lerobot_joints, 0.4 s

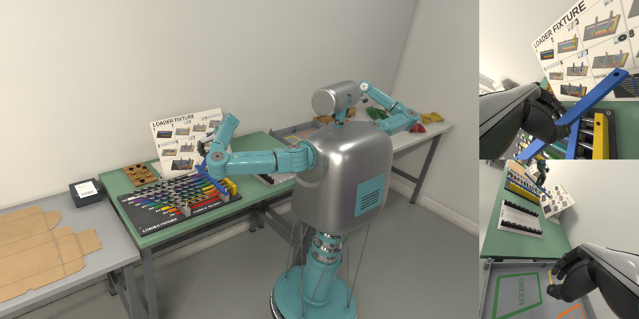R joints 108 95 -77 109 115 -78 -29, 399 -419 227, 1 0 -100, 71 71 1, 19, tips 15 30 125, 24 63 125, 7 64 126. L joints 83 62 -64 112 49 -103 85, 524 374 148, 1 0 -100, -70 -72 0, 17, tips 15 -30 124, 24 -62 125, 6 -62 125. Torso joints 270. Base. Camera -728 1110 970, 69 -52 -50, -57 -82 5
{"right_j1.pos": 108.2, "right_j2.pos": 94.9, "right_j3.pos": -77.3, "right_j4.pos": 108.7, "right_j5.pos": 114.6, "right_j6.pos": -78.0, "right_j7.pos": -28.7, "right_grip.pos": 19, "right_thumb_x.pos": 15.2, "right_thumb_y.pos": 29.8, "right_thumb_z.pos": 124.7, "right_index_x.pos": 23.9, "right_index_y.pos": 63.0, "right_index_z.pos": 125.0, "right_middle_x.pos": 6.8, "right_middle_y.pos": 63.7, "right_middle_z.pos": 125.6, "left_j1.pos": 82.8, "left_j2.pos": 61.8, "left_j3.pos": -63.9, "left_j4.pos": 112.4, "left_j5.pos": 49.0, "left_j6.pos": -103.2, "left_j7.pos": 85.4, "left_grip.pos": 18, "left_thumb_x.pos": 15.0, "left_thumb_y.pos": -30.4, "left_thumb_z.pos": 123.9, "left_index_x.pos": 24.2, "left_index_y.pos": -62.0, "left_index_z.pos": 125.3, "left_middle_x.pos": 6.1, "left_middle_y.pos": -62.5, "left_middle_z.pos": 125.1, "t1.pos": 270.4, "forward.pos": 0.0, "left.pos": 0.0, "turn_left.pos": 0.0}

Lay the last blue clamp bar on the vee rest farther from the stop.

{"right_j1.pos": 108.2, "right_j2.pos": 94.9, "right_j3.pos": -77.3, "right_j4.pos": 108.7, "right_j5.pos": 114.5, "right_j6.pos": -78.0, "right_j7.pos": -28.7, "right_grip.pos": 19, "right_thumb_x.pos": 15.1, "right_thumb_y.pos": 29.2, "right_thumb_z.pos": 124.7, "right_index_x.pos": 23.9, "right_index_y.pos": 63.2, "right_index_z.pos": 125.5, "right_middle_x.pos": 6.8, "right_middle_y.pos": 63.7, "right_middle_z.pos": 125.6, "left_j1.pos": 80.1, "left_j2.pos": 70.5, "left_j3.pos": -61.1, "left_j4.pos": 108.4, "left_j5.pos": 49.3, "left_j6.pos": -106.0, "left_j7.pos": 90.6, "left_grip.pos": 2, "left_thumb_x.pos": 16.4, "left_thumb_y.pos": -46.1, "left_thumb_z.pos": 118.6, "left_index_x.pos": 22.8, "left_index_y.pos": -54.2, "left_index_z.pos": 122.8, "left_middle_x.pos": 6.4, "left_middle_y.pos": -55.4, "left_middle_z.pos": 121.8, "t1.pos": 270.4, "forward.pos": 0.0, "left.pos": 0.0, "turn_left.pos": 0.0}
